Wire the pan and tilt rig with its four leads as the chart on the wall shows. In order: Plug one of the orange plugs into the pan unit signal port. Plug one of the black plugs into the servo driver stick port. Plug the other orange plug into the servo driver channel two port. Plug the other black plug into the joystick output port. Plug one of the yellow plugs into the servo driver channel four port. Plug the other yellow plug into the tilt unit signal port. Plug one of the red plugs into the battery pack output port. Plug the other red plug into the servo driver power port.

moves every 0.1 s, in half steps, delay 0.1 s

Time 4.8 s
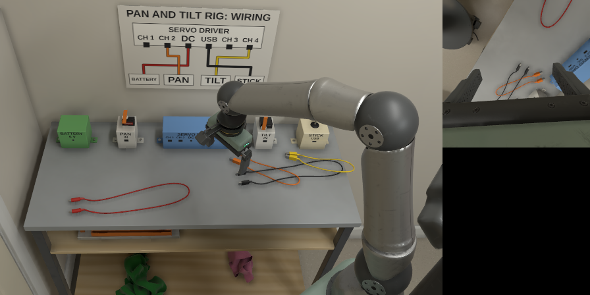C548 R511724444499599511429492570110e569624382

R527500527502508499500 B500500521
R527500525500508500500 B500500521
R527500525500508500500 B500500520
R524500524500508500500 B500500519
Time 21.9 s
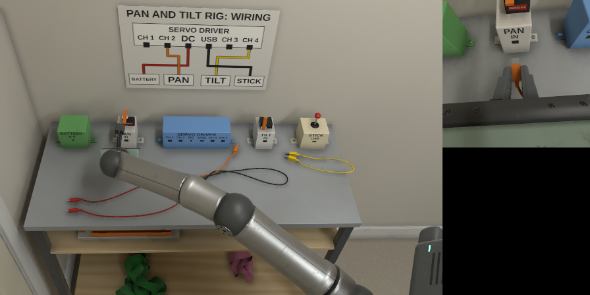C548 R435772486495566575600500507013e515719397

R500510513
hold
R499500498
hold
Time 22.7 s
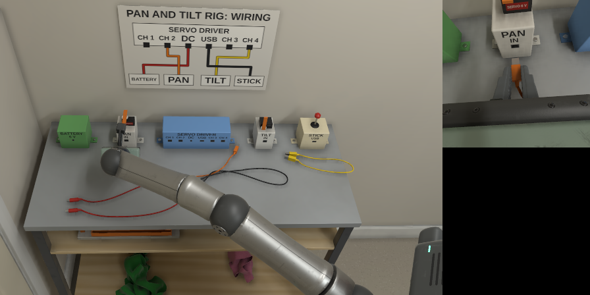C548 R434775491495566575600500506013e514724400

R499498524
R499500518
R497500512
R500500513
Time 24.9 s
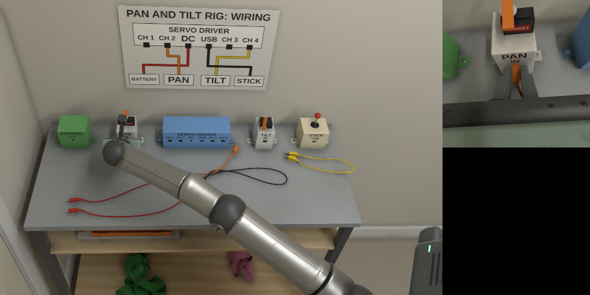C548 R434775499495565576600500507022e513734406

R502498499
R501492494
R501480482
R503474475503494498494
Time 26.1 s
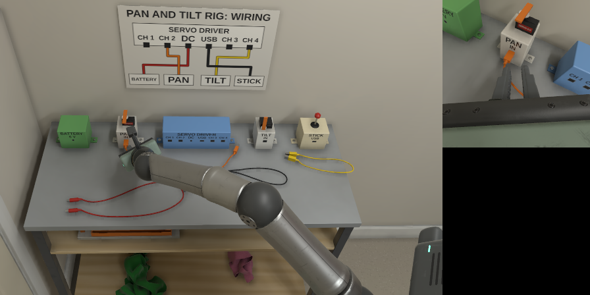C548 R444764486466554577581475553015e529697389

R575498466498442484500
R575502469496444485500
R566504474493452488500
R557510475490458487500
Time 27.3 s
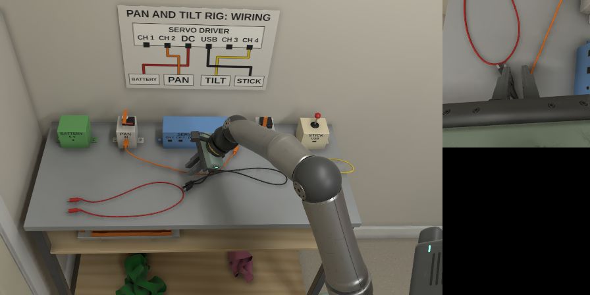C548 R487770468447585498470484594015e555682396

R522520498492470471500
R513514500495480481500
R506508501497488490500
R501504502499494496500
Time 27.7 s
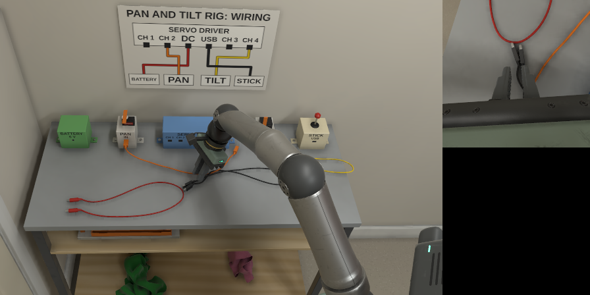C548 R493774467469593482447499585015e549688402

hold
hold
R497514512500502500497
R497528522e482520516
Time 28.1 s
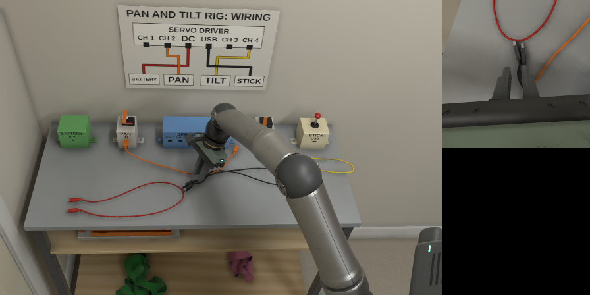C548 R493775467472594481445500583015e548689402

R498538520500502500500
R499538511500502500500
R501528504500502500500
R500514500
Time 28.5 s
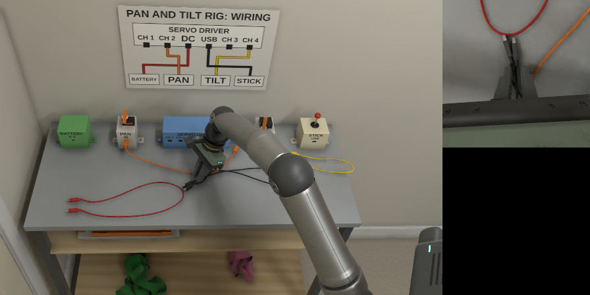C548 R493782471472594481446501584012e545693406

R500506500
hold
hold
R500502500500500500487
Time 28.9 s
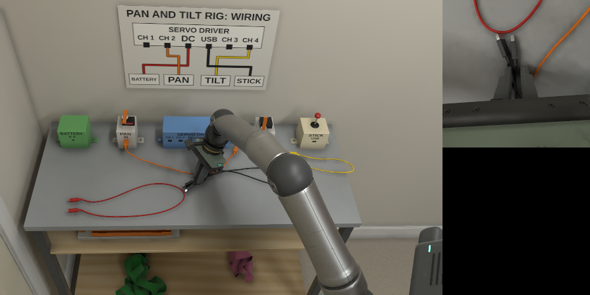C548 R493784471471594481446501584013e545694407

hold
hold
hold
hold
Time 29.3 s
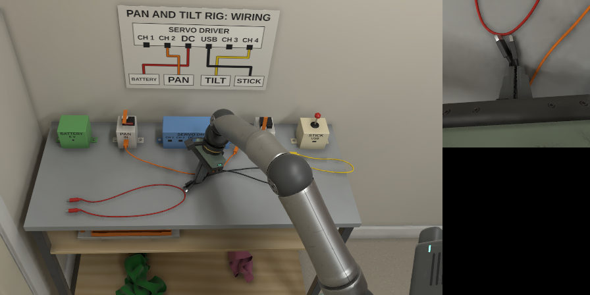C548 R493784471471594481446501584002e545694407

hold
R503474498
R510450490
R530446464
R550464440
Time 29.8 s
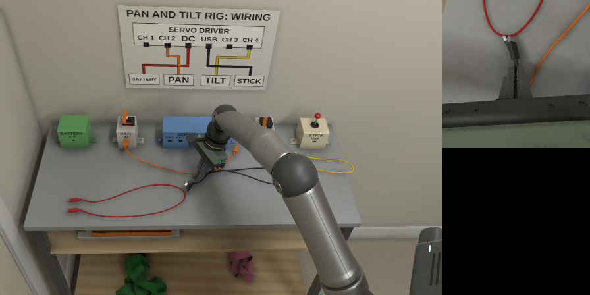C548 R495777469471594481446500584002e547691405

R553502441500500500500
R541542455
R522552473e498498494
R510540490
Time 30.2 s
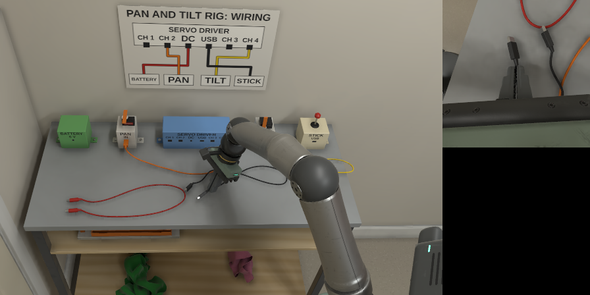C548 R505780458471594481446500584002e555682396

R503522498
R502508499
hold
hold
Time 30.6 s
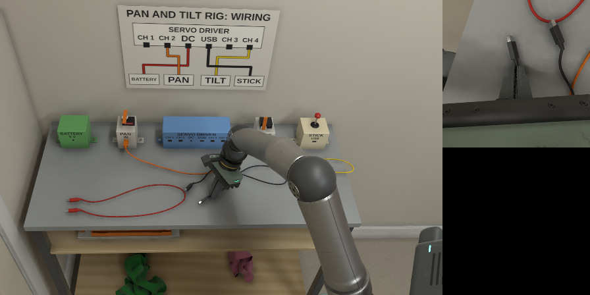C548 R506784457471594481446500584002e553683396

hold
hold
R500500500500500500520
hold
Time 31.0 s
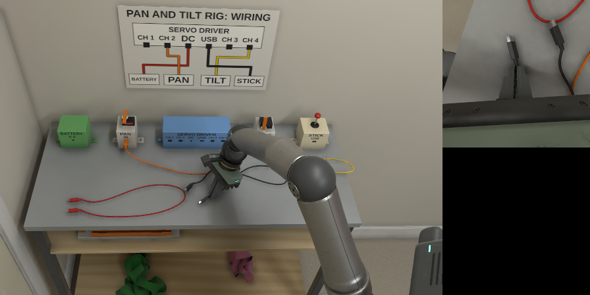C548 R505784457471594481446501584004e553683396

hold
hold
R501496502
R505482503
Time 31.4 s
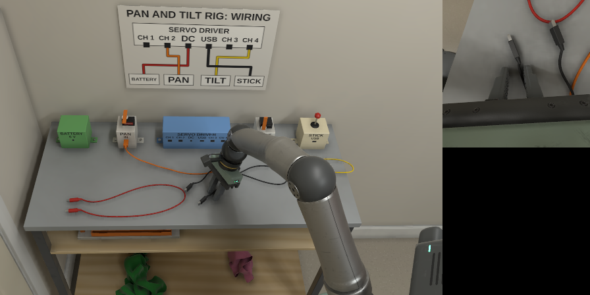C548 R505784457471594481446501584022e553683396

R507466505
R498458497500498500500
R484458492500494500500
R458462505500488500500
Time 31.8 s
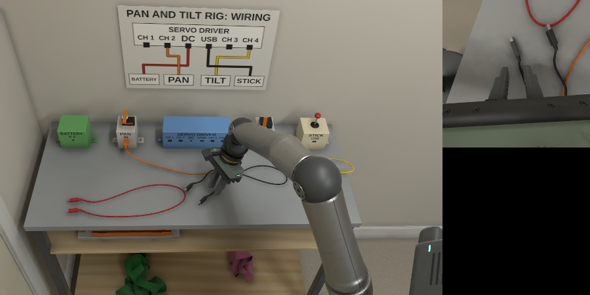C548 R505776457471594481445500584022e555681395

R435468521500482500500
R430482530500482500500
R439496533500484500500
R457510526500488500500
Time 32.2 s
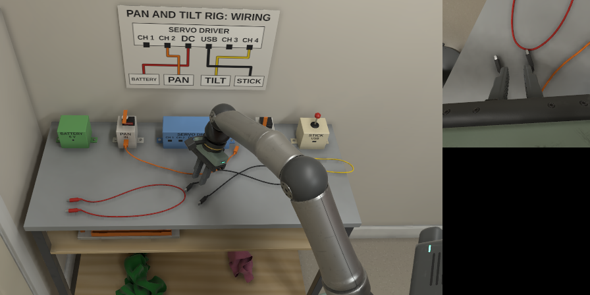C548 R492771462474594478435500576022e550686399

R474516515500492500500
R489510506
hold
hold
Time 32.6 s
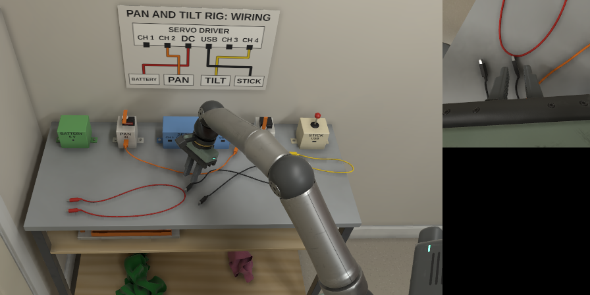C548 R487773465476594476431501573022e545691404

hold
R503508495507494509493e507488487
R509516488515488519500
R509514488515486522500
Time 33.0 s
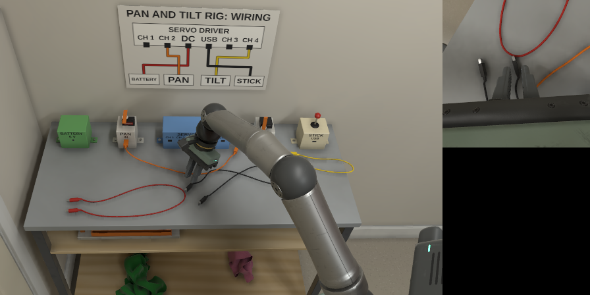C548 R488774464474594478430497571015e546690403

R506514495515486522500
R502516496515486522500
R499516496516486523500
R499518498516488523500
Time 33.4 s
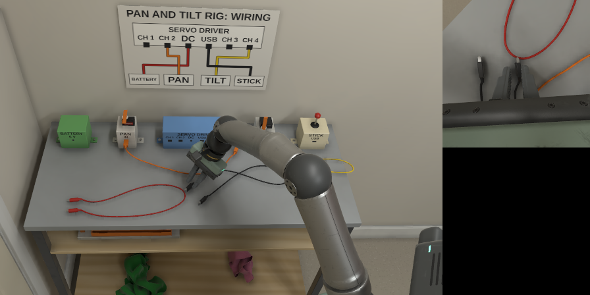C548 R489778462458590486424474560015e552685400

R500520500512488521500
R499520498506492513500
R499516498
R497508502
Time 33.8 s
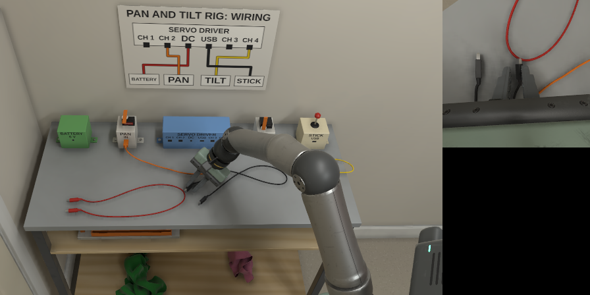C548 R489782462448585489425461553015e556684402

R494508505
R492508506
R491508505
R492510503
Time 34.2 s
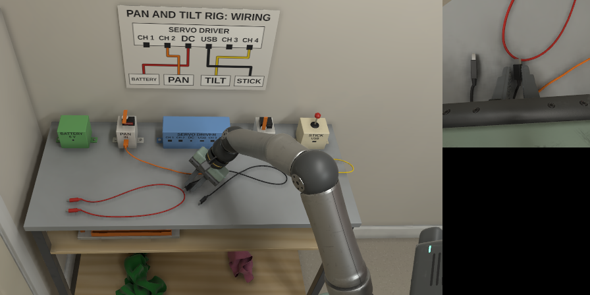C548 R487782463447584489425460552016e556685402

R495508504499500496500
R497508502494500489500
R497504502490500485500
R497504502489500483500
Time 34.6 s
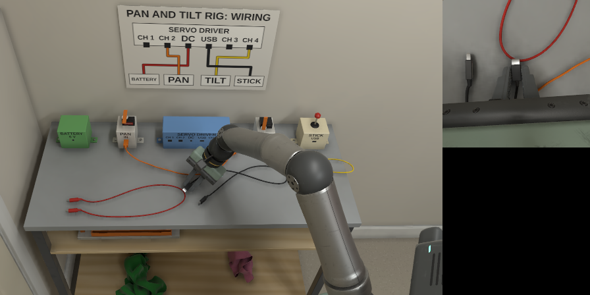C548 R486783464452587487423465553015e554686403

R497504502488500484497
R497504500488500484500
R498504501489500483500
R498504501489500483500
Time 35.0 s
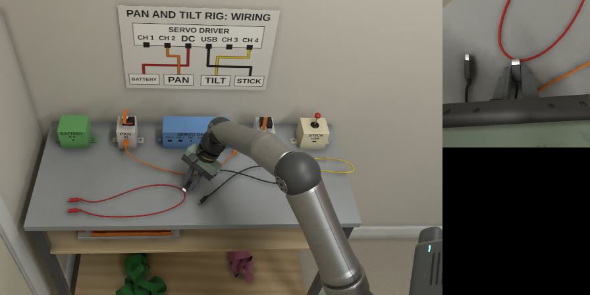C548 R486784464463590479419480556014e548690406

R498506501489500483500
R500508500488500481500e469530512
R500510500486500483500
R500510500491500489493
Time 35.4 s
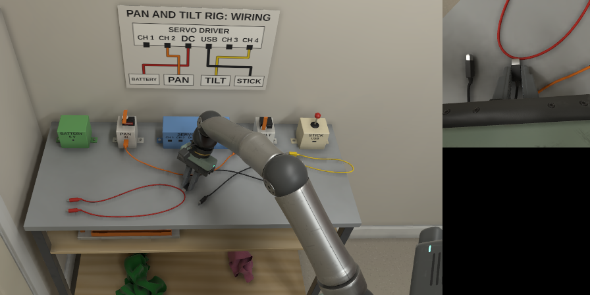C548 R485784464476592470418497557014e543696408

R500508500498500497493
R500508500500500500493
hold
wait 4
R500488503500512500500
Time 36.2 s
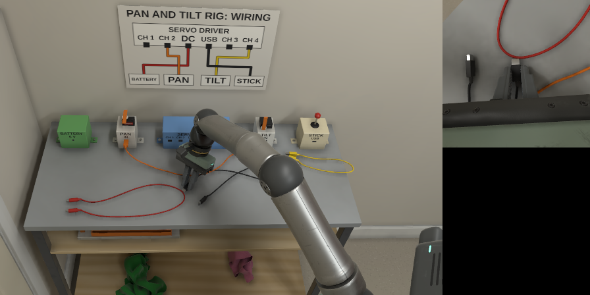C548 R485784464478592468418500557013e541699410

R499470506500524500500
R501458512500540500500
R502460519500554500500
R504468525500560500500
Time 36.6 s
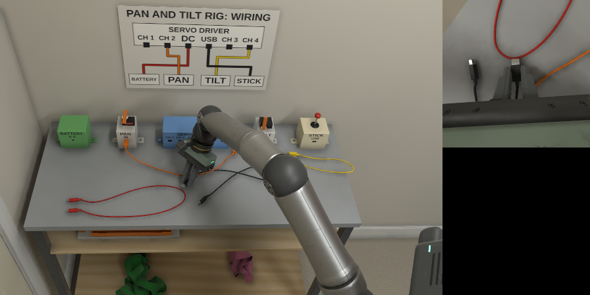C548 R485779466473592472429500571013e543695407

R505476526500560500500
R505482526500560500500e503482472
R505484526500560500500
R507488528502560499500
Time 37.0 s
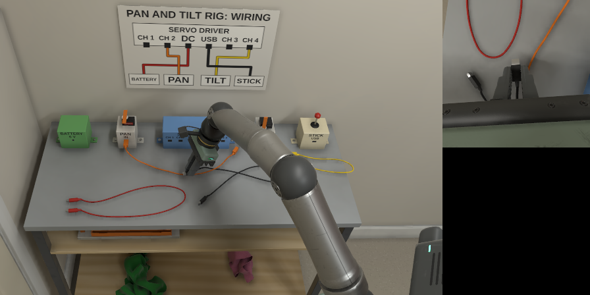C548 R486773471463592487469501595013e545690402

R509490531502560499500
R508492529500562500500
R511494530500562500500
R511496530500560500500
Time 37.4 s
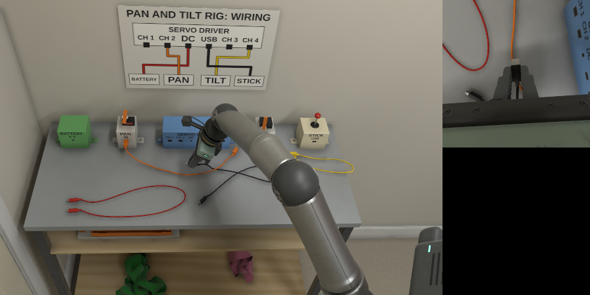C548 R488771478461592506516501599013e545687396

R511498530500560500500e475504474
R512502531502560499500e467510475
R511502530502560499500e467516478
R514502530500560500500e464522480
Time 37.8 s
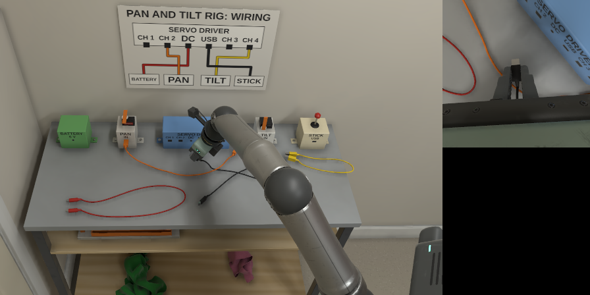C548 R491770485468592523559501581013e540688391

R512506529500560500500
R511508530502562499500
R511510530502560499500
R511512527501554502500
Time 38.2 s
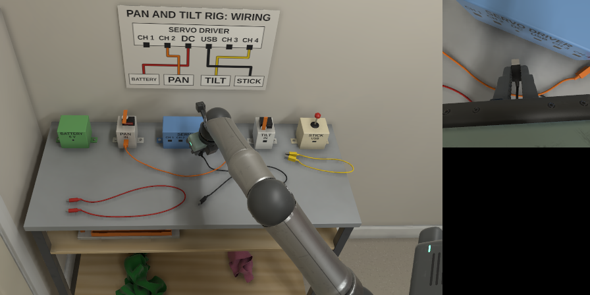C548 R493771490480592533586501550013e531694388

R510512525501548502500
R505514519500534500500
R503514513500520500500
R503508508500510500500
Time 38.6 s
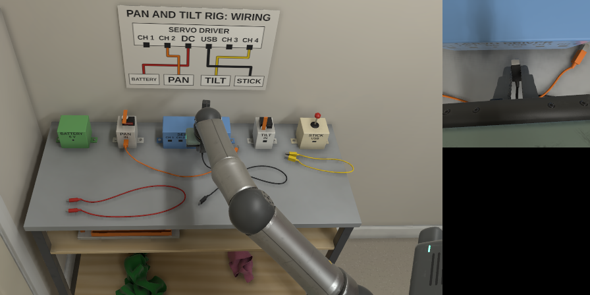C548 R495774497495592539599501511013e523703388

hold
hold
R500500500
R500500503
R500500510
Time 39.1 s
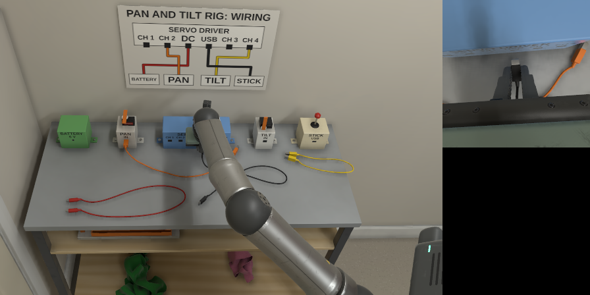C548 R496775498497592539600501507013e522704389

R498500517
R498500517
R500500513
R500498510
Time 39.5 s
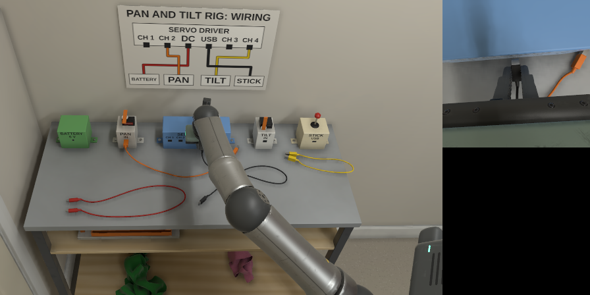C548 R496775501497592539600500507013e522706392

R500502513
R501502514
R501502517
R500502520
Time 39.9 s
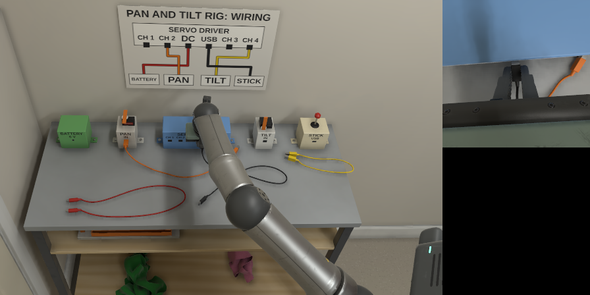C548 R496775502497592538600500507013e522707394

R500502520
R501502514
hold
hold
